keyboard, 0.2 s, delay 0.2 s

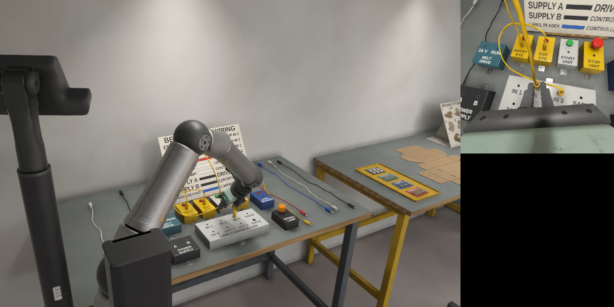R -2 770 1290, -43 79 44, 71 0 70, 13. Base. Camera 882, 1 39 92, 100 -3 0

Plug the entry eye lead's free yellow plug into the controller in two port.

> f4 x13
